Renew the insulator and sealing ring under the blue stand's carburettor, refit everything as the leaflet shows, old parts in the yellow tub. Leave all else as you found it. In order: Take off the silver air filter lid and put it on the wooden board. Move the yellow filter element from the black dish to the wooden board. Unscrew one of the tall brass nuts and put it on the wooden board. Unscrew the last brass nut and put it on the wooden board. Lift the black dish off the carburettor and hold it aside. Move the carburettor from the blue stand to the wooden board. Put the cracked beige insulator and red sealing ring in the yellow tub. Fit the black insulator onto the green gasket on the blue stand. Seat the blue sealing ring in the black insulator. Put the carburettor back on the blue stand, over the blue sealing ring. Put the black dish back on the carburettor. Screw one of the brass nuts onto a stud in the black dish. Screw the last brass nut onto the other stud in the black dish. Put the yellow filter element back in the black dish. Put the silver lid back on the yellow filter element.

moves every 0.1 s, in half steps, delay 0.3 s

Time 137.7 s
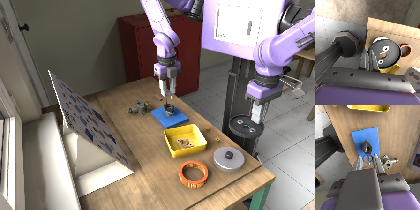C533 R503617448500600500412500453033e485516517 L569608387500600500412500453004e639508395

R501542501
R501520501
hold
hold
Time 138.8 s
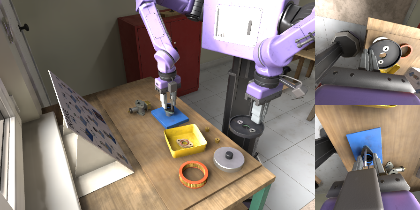C533 R503631447500600500412500453033e483524511 L569608387500600500412500453004e639508395

hold
hold
hold
R500494500
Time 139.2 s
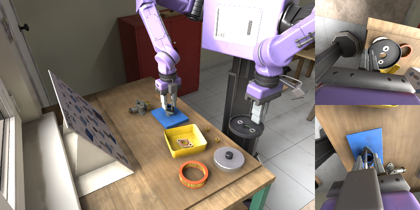C533 R503632447500600500412500453039e483525510 L569608387500600500412500453004e639508395

R500490500
R500490500
R500494500
hold
hold
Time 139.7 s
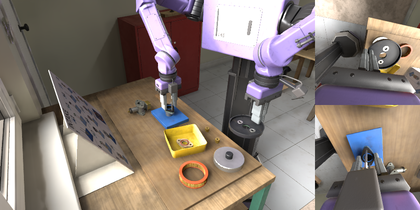C533 R503632448500600500412500453039e483524510 L569608387500600500412500453004e639508395

R500500500500500500479
hold
hold
hold
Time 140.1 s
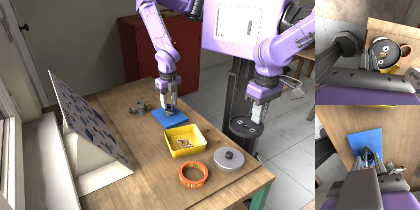C533 R503631448500600500412500453039e483524510 L569608387500600500412500453004e639508395

R500504500
R500510500
R500512500
hold
R500504500
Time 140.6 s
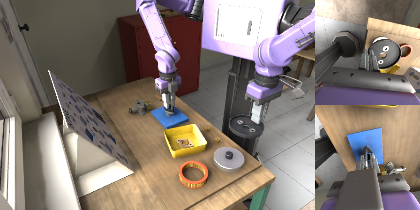C533 R503631448500600500412500453018e483524510 L569608387500600500412500453004e639508395

hold
hold
R500484500
R500462500
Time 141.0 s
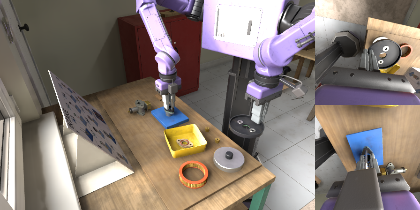C533 R503632448500600500412500453018e483524510 L569608387500600500412500453004e639508395

R500438500e502472527
R501426501e503468531
R500422500e504468533
R500420500e509466528
R496422501500504500500e509466531
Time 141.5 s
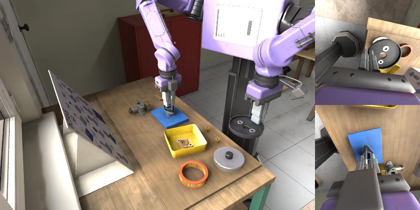C533 R503627447500600500412500453018e484522512 L569609387500600500412500453004e639508395

R490428504500512500540e509466531
R476448510500530500540e509472528
R465470516501550499540e509478525
R446494523501572499533e506482523
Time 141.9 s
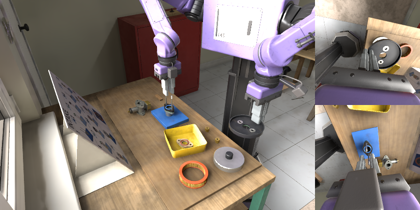C533 R503614447500600500412500453018e485516518 L569608387500600500412500453004e639508395

R432508526500590500500e506484520
R424516529500600500500e506484517
R422518530500604500500e506486514
R422518533500606500500e507488510
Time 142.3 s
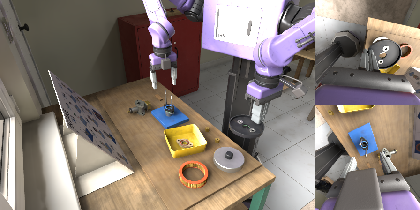C533 R498607450500600500403500477080e486511523 L569608387500600500412500453004e639508395

R422524533501604501500e507492504
R427536531501600501500e503500494
R434554527500590500500
R446576523500572500500
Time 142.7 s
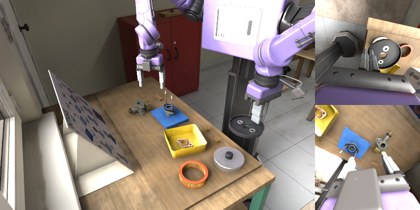C533 R485610455500600500407501537080e487509525 L569608387500600500412500453004e639508395

R459592516500552500500
R476588510501532501500
R490574504
R499546501
